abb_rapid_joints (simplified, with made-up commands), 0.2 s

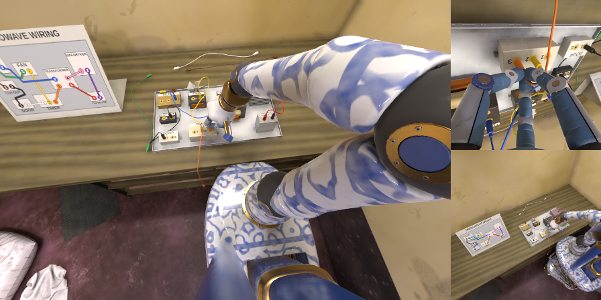R joints -35 -12 -19 142 28 35 -71, 335 158 939, 17 39 -90, 37 82 43, 0, tips 0 -11 146, 6 2 149, -5 2 149. Torso joints 455. Base. Head -7 66. Camera -1 143 1456, 41 -5 -91, -12 -99 0
MoveAbsJ [-35.1,-11.5,-18.8,142.1,27.7,35.2,-70.5], v10, fine, tool0;
g_MoveTo 0.0;
Set_thumb [0.0,-11.1,146.1];
Set_index [5.6,2.0,148.9];
Set_middle [-5.3,1.8,148.6];
Set_torso [454.5];
Set_base [0.0,0.0,0.0];
Set_head [-6.9,65.9];

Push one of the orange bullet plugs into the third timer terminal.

MoveAbsJ [-33.3,-7.6,-11.1,136.4,14.1,40.8,-53.4], v200, fine, tool0;
Set_thumb [0.0,-9.6,146.1];
Set_index [7.7,4.7,146.3];
Set_middle [-7.3,4.5,146.0];
Set_base [0.0,0.1,0.0];
